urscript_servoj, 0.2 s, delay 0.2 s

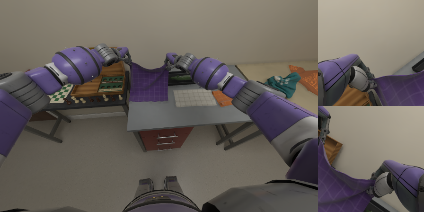R joints 65 28 -66 69 26 -29 50, 669 -105 1010, 40 21 -89, 89 14 43, 0, tips 14 41 125, 25 48 125, 7 49 126, -10 43 56. L joints 78 31 -82 68 36 -31 53, 681 122 1046, 37 -15 -92, -91 15 -39, 0, tips 18 -39 125, 23 -50 125, 6 -42 123, -11 -43 56. Torso joints 541. Base. Head -5 55. Camera 73 -6 1425, 57 -5 -82, -9 -100 0
servoj([1.1319, 0.4969, -1.1550, 1.1956, 0.4456, -0.5145, 0.8668]) # right
rq_move(255) # right
set_thumb([0.014, 0.041, 0.125]) # right
set_index([0.025, 0.048, 0.125]) # right
set_middle([0.007, 0.049, 0.126]) # right
set_ring([-0.010, 0.043, 0.056]) # right
servoj([1.3688, 0.5410, -1.4309, 1.1842, 0.6217, -0.5443, 0.9322]) # left
rq_move(255) # left
set_thumb([0.018, -0.039, 0.125]) # left
set_index([0.023, -0.050, 0.125]) # left
set_middle([0.006, -0.042, 0.123]) # left
set_ring([-0.011, -0.043, 0.056]) # left
set_torso([0.541])
set_base([0.000, 0.000, 0.0000])
set_head([-0.0859, 0.9582])

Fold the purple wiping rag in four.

servoj([1.0773, 0.4082, -1.0950, 1.0287, 0.2982, -0.3711, 0.8908]) # right
set_thumb([0.018, 0.070, 0.110]) # right
set_index([0.019, 0.034, 0.118]) # right
set_middle([0.004, 0.033, 0.116]) # right
servoj([1.2756, 0.4966, -1.3746, 1.0754, 0.4624, -0.4105, 0.9882]) # left
set_thumb([0.018, -0.069, 0.110]) # left
set_index([0.019, -0.034, 0.119]) # left
set_middle([0.004, -0.035, 0.118]) # left
